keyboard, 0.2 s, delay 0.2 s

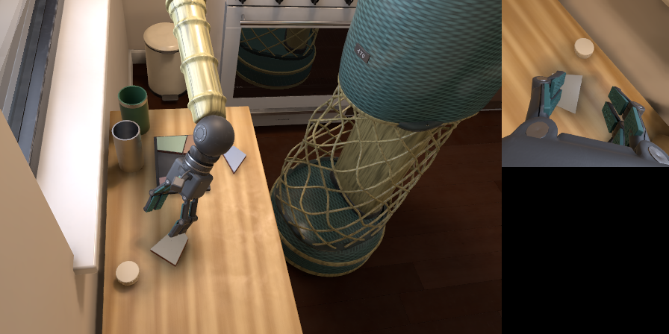R -91 845 482, -41 81 -42, -72 -1 69, 76. Camera 925, 10 79 60, 99 -12 0

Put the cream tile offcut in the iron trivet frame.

> d2 f12 s8 k1 q2
